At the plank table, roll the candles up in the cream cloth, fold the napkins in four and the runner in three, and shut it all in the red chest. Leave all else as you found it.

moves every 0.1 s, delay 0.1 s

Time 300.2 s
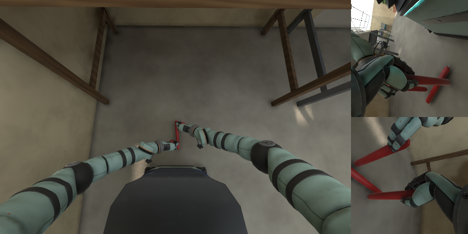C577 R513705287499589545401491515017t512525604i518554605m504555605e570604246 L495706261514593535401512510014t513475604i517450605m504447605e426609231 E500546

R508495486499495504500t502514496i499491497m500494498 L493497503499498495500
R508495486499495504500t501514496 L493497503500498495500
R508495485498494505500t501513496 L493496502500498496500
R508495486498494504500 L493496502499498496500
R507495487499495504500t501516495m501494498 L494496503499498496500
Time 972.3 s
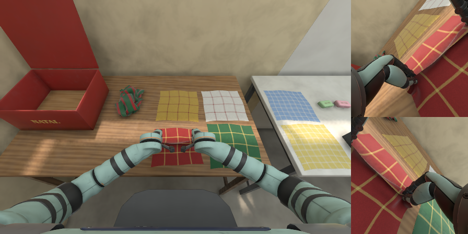C554 R524659332500600500499500600000t512531604i518539604m503537604e587613266 L481659332500600500501500400000t513471605i518460605m504463605e421617264 E500551

R501480492 L500481492
R500478490e503500497 L500478490e499501497
R500477489e502500497 L500477489
R500477488e501501496 L500477489
R500478487 L501477488
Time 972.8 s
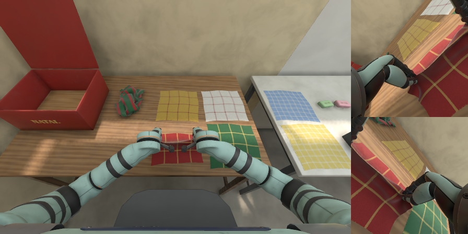C554 R524648328500600500499500600000t512531604i518539604m503537604e588613264 L481648327500600500501500400000t513471605i518460605m504463605e421618261 E500551

R500479487 L501479486
R500478486 L500479486
R500479486 L500479486
R500484489 L500483489
R500489492 L500489493
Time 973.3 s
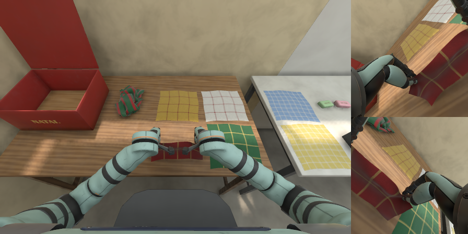C554 R525637321500600500499500600000t512531604i518539604m503537604e586616261 L482637320500600500501500400000t513471605i518460605m504463605e425620256 E500551

R500494496 L500494496
hold
hold
hold
hold
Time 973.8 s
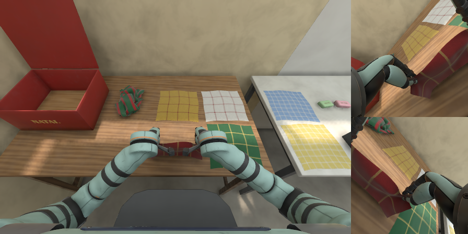C554 R524635319500600500499500600000t512531604i518539604m503537604e585616260 L481635319500600500501500400000t513471605i518460605m504463605e426621256 E500551

hold
hold
hold
hold
R500498499
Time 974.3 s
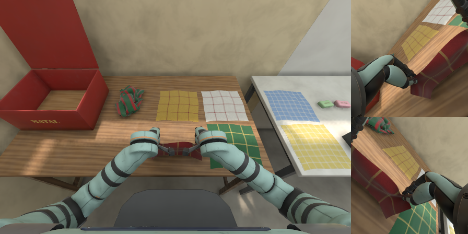C554 R524635319500600500499500600000t512531604i518539604m503537604e585616260 L481635319500600500501500400000t513471605i518460605m504463605e426621256 E500551

hold
hold
hold
hold
hold
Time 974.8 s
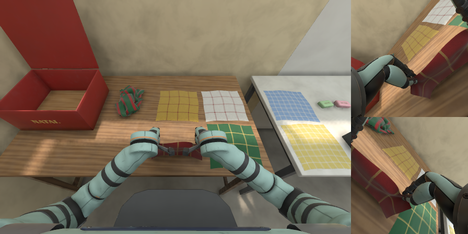C554 R524635319500600500499500600000t512531604i518539604m503537604e585616260 L481635319500600500501500400000t513471605i518460605m504463605e426621256 E500551

hold
hold
hold
hold
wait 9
R499500504499500501500 L500500504
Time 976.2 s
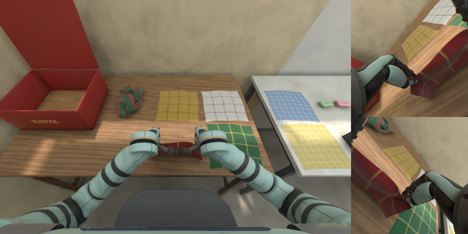C554 R524635319500600500499500600000t512531604i518539604m503537604e585616260 L481635319500600500501500400000t513471605i518460605m504463605e426621256 E500551

R499501510498500501500e499496511 L500501510498501500500
R500502515497501500500e498495514 L500503514497501500500
R500504518496501500500 L500504517497500500500
R499504518496500500500 L500504518496500500500e502495517
R499504517496500500500 L500504518496500500500e502494518
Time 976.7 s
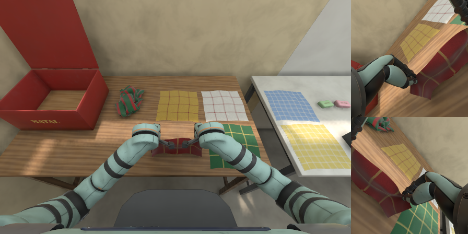C554 R524637327500600494500506600000t512531604i518539604m503537604e584614267 L482637326500600495500495400000t513471605i518460605m504463605e427619263 E500551

R500505517496500500500 L500505517496500500500
R500506517496500500500 L500506516496500500500
R500507516496500500500 L499507516496500500500
R500507516496500500500 L500507516496500499500
R500509515496500500500 L500509516496500500500
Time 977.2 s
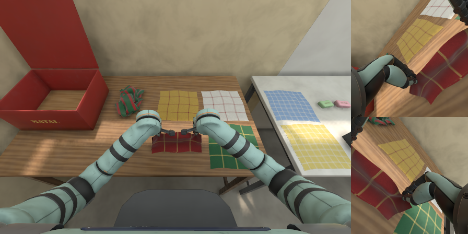C554 R524641336500599485500515599000t512531604i518539604m503537604e581611274 L482641336499599486500486401000t513471605i518460605m504463605e429615271 E500551

R500510515496500500500 L499510515496500500500
R500510514496500500500 L499511514496500500500
R500511513496500500500 L499511513496500500500
R500512513496500500500t504528487 L500511513496500499500
R499512513496500501500 L500512513496500499500
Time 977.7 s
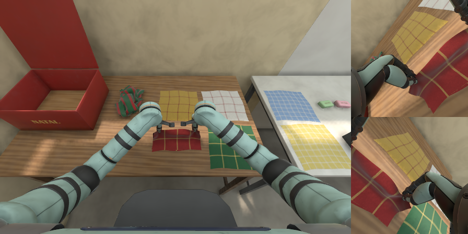C554 R524648344500597476500524597000t512531604i518539604m503537604e577608280 L482648344499597477500477403000t513471605i518460605m504463605e432612278 E500551

R499512512496500501500 L500513512496500500500
R500512512496500500500m502492495 L500513511497500500500
R500514511497500500500 L500513511497500500500
R500514510497500500500 L499513510497500500500e501488516
R500514510497500500500 L500513510497500500500e499486518
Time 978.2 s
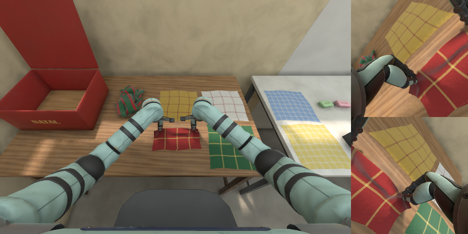C554 R524656351499595468500532595000t512531604i518539604m503537605e572605286 L482657351500595469500469405000t513471605i518460605m504463605e434607285 E500551

R500513510498500500500 L499513511497499500500e504488515
R500509508 L499510508e506493509
R500505505500500500500 L500505505500500499500
R500502502 L500501502
hold
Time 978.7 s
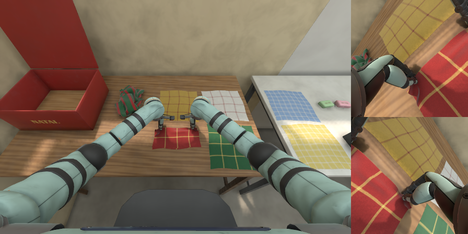C554 R524662356499594465500535594000t512531604i518539604m503538605e568602289 L482663355500594466500466406000t513471605i518460605m504463605e436603289 E500551

hold
R500498500503500500500 L500498500503500500500t503471487m500508495
R500498501505500500500t503519492i498491495m501499498 L500498502505500500500t502479491i498510495m500501497
R500498502506500500500t501502498i500509501m500510500 L499499502506500500500t500496498i500494500m499486502
R500498503506500500500t500490500i499517501m500519501 L499498502506500500500t499508499i499484501m499479500
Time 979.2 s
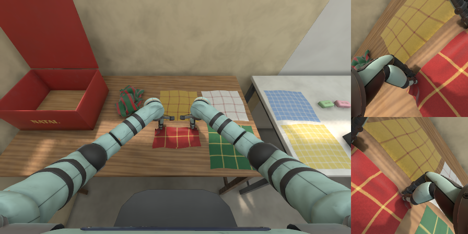C554 R524662357500595470500530595000t513532604i520540605m503539605e569603288 L482662356500596471500471404000t514470605i520460605m504462604e435604288 E500551

R500498502506500500500t500487501i498519501m500517501 L500498502505500500500t498511500i497483501m499481501
R500498502506500499500t500486501i498515500m500514500 L500498503505500500500t499512501i499484500m500488499
R500498502506499499500t500493500i499507500m500506500 L500498503506500500500i499492500m500495500
R500498502505499500500t500498500i500502500 L500498502506500500500t500502500i499497500
R500498503506500500500i500499500 L499498503506500500500
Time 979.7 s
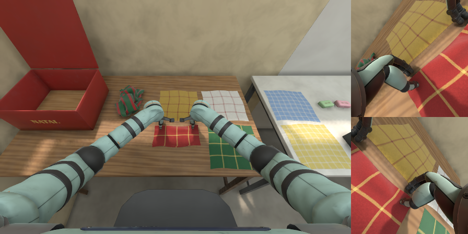C554 R524662359501598481499519598027t513519604i517560605m503559605e571604286 L481662359500598481500481402027t512480604i518441605m503441605e434605287 E500551

R500498505506500500500i500499500 L500499505506500500500
R500498505506500500500 L500499505505500500500
R500499505506500501500 L500498505505500500500
R500499505505500501500 L500498505506500500500
R500499505505500500500 L500499505505500500500
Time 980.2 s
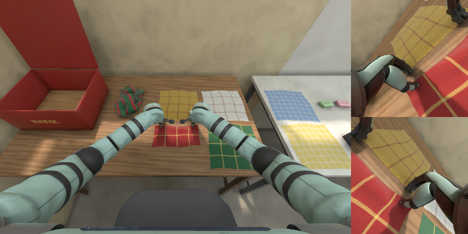C554 R524662363500600492499508600026t513520605i518559605m503559605e571605286 L481662362500600491500491400026t513480604i517441605m503441605e433605286 E500551

L500499502503500500500
R500498500 L500498500
hold
hold
R502491498502499500500t500498500i500502500m500502500 L500490497501505500500t500503500i500497500m500497500
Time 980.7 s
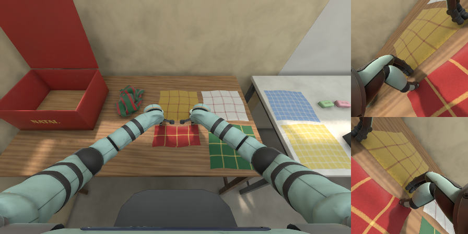C554 R524662364500600495499505600026t513520605i518559605m503559605e571605286 L481662364500600495500495400026t513480604i517441605m503441605e433605286 E500551

R504484497503498500500t500494500i500507500m500507500e512498499 L501481496502510500500t500509500i500492500m500492500
R507479495503497500500 L503479495501513500500t500511500i500489500m500490500
R510477492503496500500 L505482494501515500500
R514482489502494501500 L507490493501516500500
R518488486501491500500 L508496493500517499500
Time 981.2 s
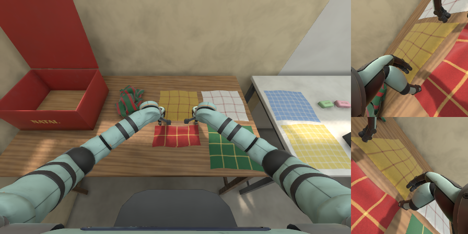C554 R529653361500600501492499600039t513514605i518566605m503566605e582605282 L484654361499600498475498403047t512491604i517430606m503431605e426604287 E500551

R519490484500490500500 L509498493500517499500
R519492483499491500500 L508499492500517500500
R519493482499491500500 L508499492500517500500
R520493482499491500500 L507498493500516499500
R520493482500492500500 L507499492500516499500
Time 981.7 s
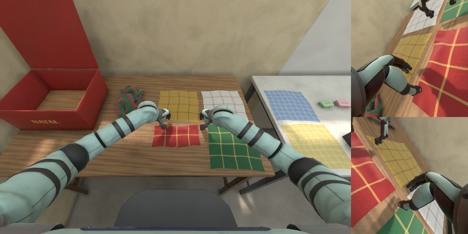C554 R540649352500600501474500597039t513514605i518566605m503566605e597602275 L488654358499600499445498416048t512491604i517430606m503430605e422601289 E500551

R519493482500492500500 L508499492500517499500
R519493483499491501500 L508498492500517499500
R520493483499491500500 L508498493500516500500
R520493483500491500500 L508499493500516500500
R519493484500492500500 L508498492500517499500
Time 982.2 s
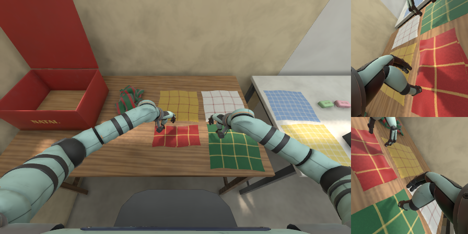C554 R551645342500600501458499591039t513514605i518566605m503566605e611595267 L493654354499600500421499438048t512491604i517430606m503430605e421598292 E500551

R515494486499494500500 L508499492500517499500
R509496490499495500500 L507499492500516499500
R504498495 L507498492500516500500
L508498492500517500500
L508499493500517499500
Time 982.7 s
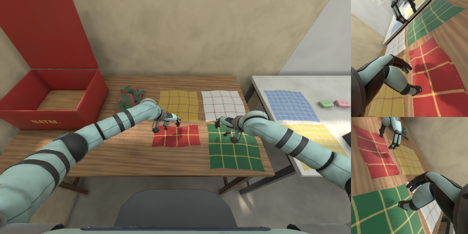C554 R556644338500600500452500588039t513514605i518566605m503566605e616590264 L497654350499600500406500467048t512491604i517430606m503430605e423595295 E500551

L508499493500516499500
L507498492500516500500
L507498492500516500500
L506498494500513500500
L503498495500508500500
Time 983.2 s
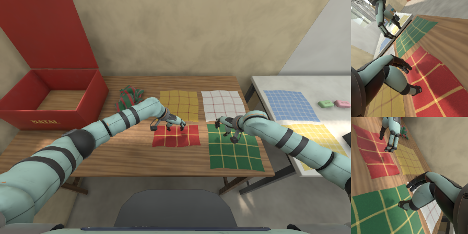C554 R555644338500600500452500588039t513514605i518566605m503566605e616590264 L502654347500600500400500496048t512491604i517430606m503430605e429594297 E500551

L501499497500504500500
R499498499
hold
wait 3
L498498499
hold
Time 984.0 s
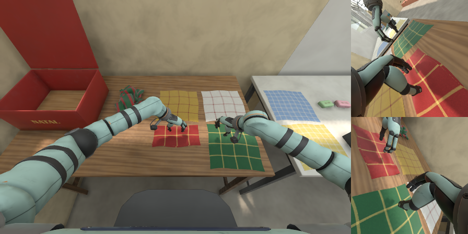C554 R555644338500600500452500588039t513514605i518566605m503566605e616590264 L502655346500600500400500499048t512491604i517430606m503430605e430594297 E500551

hold
hold
L500508496500500499500
L501516494500500497500
L501516496
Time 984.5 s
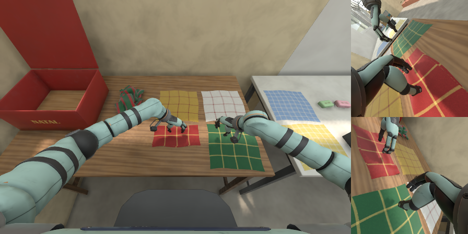C554 R555644338500600500452500588039t513514605i518566605m503566605e616590264 L502658345502600500400502499048t512491604i517430606m503430605e431596295 E500551

L500513498
L499508499500500500500
L499504499
hold
hold
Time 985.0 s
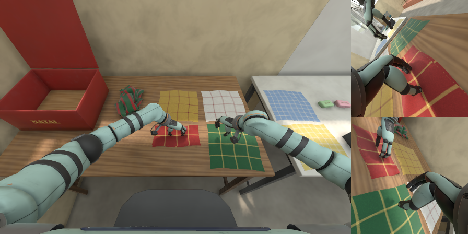C554 R555644338500600500452500588039t513514605i518566605m503566605e616590264 L502663345503600500400503499048t512491604i517430606m503430605e433598294 E500551

hold
hold
L500500500
L500502500
L499502499
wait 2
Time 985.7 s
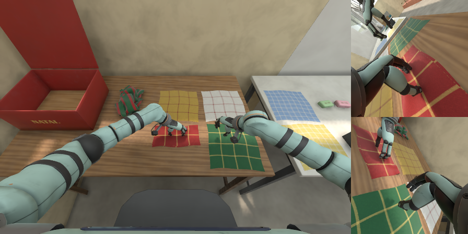C554 R555644338500600500452500588039t513514605i518566605m503566605e616590265 L503664345502600500400502499049t512492604i517430606m503430605e434598295 E500551

L499502499t500499501
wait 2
Lt500498500
hold
Lt500495500i500505500m500505500
hold
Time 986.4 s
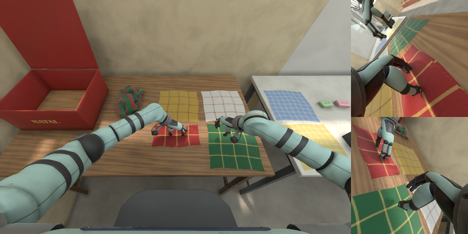C554 R555644339500600500452500588039t513514605i518566605m503566605e616590265 L503664345502600500400502499048t513492604i517431606m503431605e434598295 E500551

Lm500505500
Lt500495500i500505500m500505500
Li500505500m500505500
Li500506500m500505500
Lt500495500i500506500m500505500
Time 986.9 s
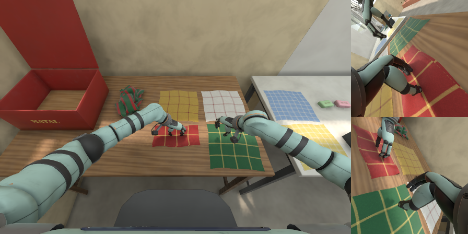C554 R556644339500600500452500588039t513514605i518566605m503566605e616590265 L503664345502600500400502499039t513491605i517439606m503439605e434598295 E500551

Li500506500m500505500
Lt500494500i500506500m500505500
Li500506500m500505500
Lt500494500i500506500m500505500
Lt500493500i500507500m500505500
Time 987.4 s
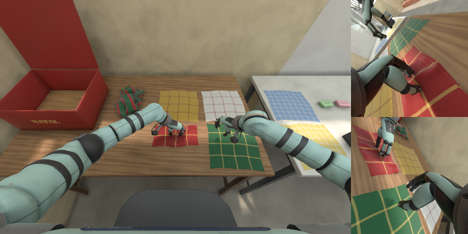C554 R555644339500600500452500588039t513514605i518566605m503566605e616590265 L503664345502600500400502499030t513490605i517446606m503447605e434598295 E500551

Li500507500m500505500
L498502499t500493500i500508499m500505500
Lt500493500i500509499m500505500
Lt500493500i500509499m500505500
Lt500492500i500507499m500506500
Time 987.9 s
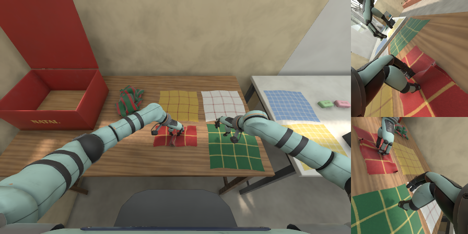C554 R556644339500600500452500588039t513514605i518566605m503566605e616590265 L503664345502600500400502499017t512485605i517456606m503454606e434598295 E500551

Lt500492500i500506498m500506500
Lt500491500m500506500
Lt501490499m500505499
Lt501494499i500498501m500501499
Lt502485496i499505498m500504498
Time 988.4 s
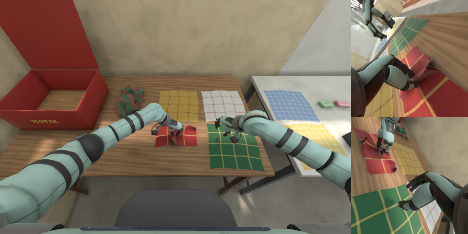C554 R556644339500600500452500588039t513514605i518566605m503566605e616590265 L503664345502600500400502499005t512478605i518461605m503460605e434598295 E500551

Lt503476492i498512494m501507496
L499502498t504470488i498517491m501510495
hold
L499502498m500509495
Li497515491m500509495
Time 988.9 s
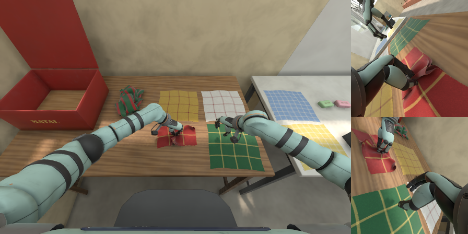C554 R555644338500600500452500588039t513514605i518566605m503566605e616590264 L503664345503600500400503499000t513474604i518462604m504462605e434598295 E500551

Lt503472488i497516491
L499503498
hold
hold
L499502498
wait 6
L498503498
hold
hold
L499502498
hold
hold
L498499498
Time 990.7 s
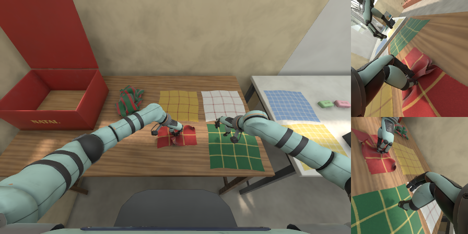C554 R556644338500600500452500588039t513514605i518566605m503566605e616590264 L503664345503600500400503499000t513474604i518462604m504462605e434598295 E500551

L498496498
L499494499
L500492499t503472488
L499491499
L499491499
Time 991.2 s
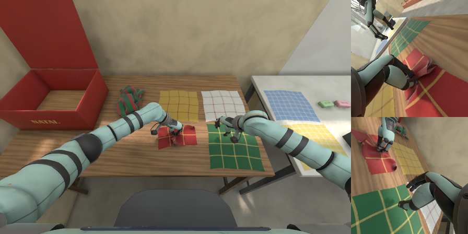C554 R555644338500600500452500588039t513514605i518566605m503566605e616590264 L503661345503600500400503499000t513473604i518462604m504463604e432597295 E500551

L499492499
L499492499499500500500
L499488498
L499484497
L498480497
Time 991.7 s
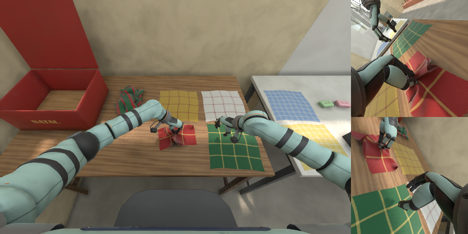C554 R555644338500600500452500588039t513514605i518566605m503566605e616590264 L503656344502600499400502499000t513473604i518462604m504464604e429596296 E500551

L498476496
L498475496
L499475496
L499475497
L498475497
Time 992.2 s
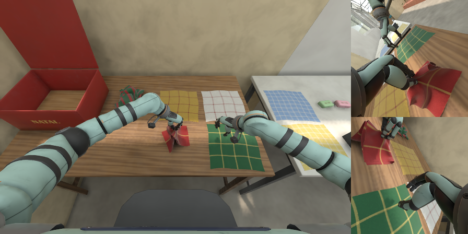C554 R556644338500600500452500588039t513514605i518566605m503566605e617590264 L502644343502600499400502499000t513473604i518462604m504464604e423591298 E500551

L498475496
L498476496
L499481497
L499487498
L499493499
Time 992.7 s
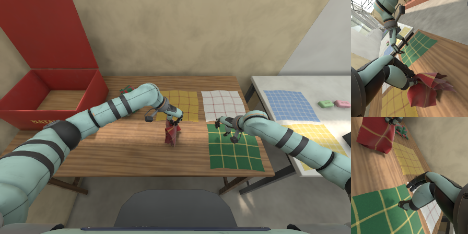C554 R556644338500600500452500588039t513514605i518566605m503566605e617590264 L502632342502600499400502499000t513473604i518462604m504464604e419586300 E500551

L499497499
hold
hold
hold
hold
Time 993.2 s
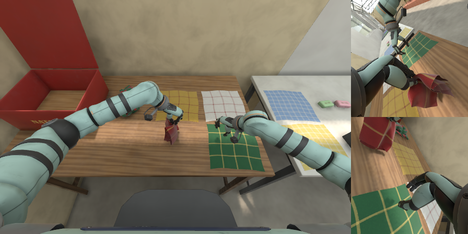C554 R555644338500600500452500588039t513514605i518566605m503566605e616590264 L501631342502600499400502499000t513473604i518462604m504464604e419586300 E500551

hold
hold
hold
hold
hold
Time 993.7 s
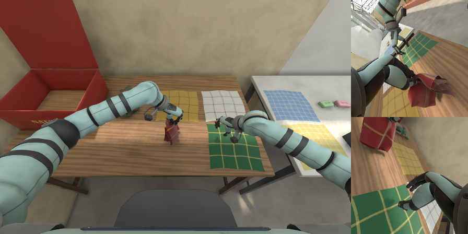C554 R555644338500600500452500588039t513514605i518566605m503566605e616590264 L501631342502600499400502499000t513473604i518462604m504464604e419586300 E500551

hold
hold
hold
hold
hold
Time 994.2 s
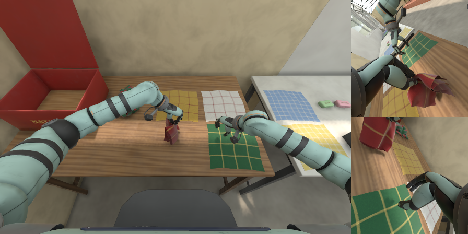C554 R555644338500600500452500588039t513514605i518566605m503566605e616590264 L501631342502600499400502499000t513473604i518462604m504464604e419586300 E500551

hold
hold
L490491498500496500500
L479484498500493500500
L470479497500491500500
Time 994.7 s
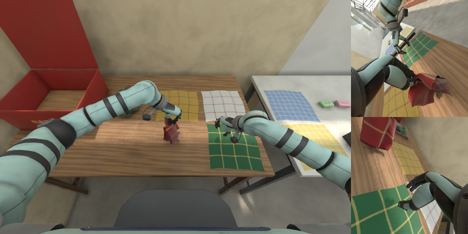C554 R555644338500600500452500588039t513514605i518566605m503566605e616590264 L497628341502600499400502494000t513473604i518462604m504464604e414585299 E500551

L465476496500489500500
L464474496500488501500
L465474497500488501500
L465474497500488500500
L464474497499488500500
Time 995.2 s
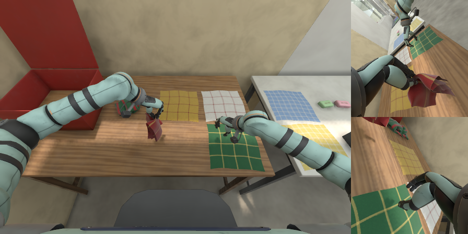C554 R556644338500600500452500588039t513514605i518566605m503566605e617590264 L478615340502600501404502471000t513473604i518462604m504464604e396576292 E500551

L464474497499488501500
L464474497500488501500
L465474497500488500500
L465474496499488500500
L465474496499489501500
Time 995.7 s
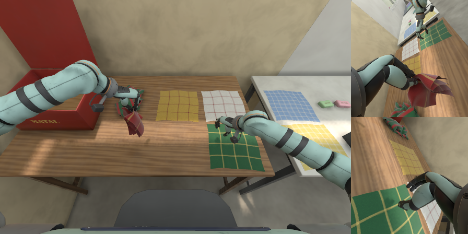C554 R556644338500600500452500588039t513514605i518566605m503566605e617590264 L458601339501600501414501450000t513473604i518462604m504464604e381563282 E500551

L465474497500489501500
L465475497500488501500
L467476497499488500500
L474480498499491500500
L482486498500494501500
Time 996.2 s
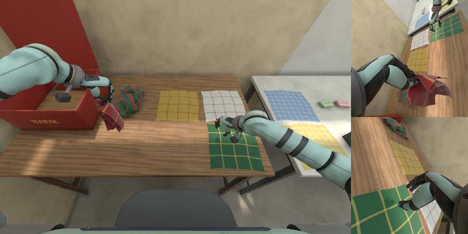C554 R556644339500600500452500588039t513514605i518566605m503566605e617590265 L440588338500600500426501433000t513473604i518462604m504464604e372550270 E500551

L491492499
L498497499
hold
hold
hold
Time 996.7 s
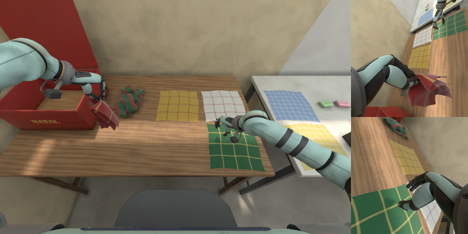C554 R556644338500600500452500588039t513514605i518566605m503566605e617590264 L438587338500600500428500431000t513473604i518462604m504464604e371548268 E500551

hold
hold
hold
L501498499
hold
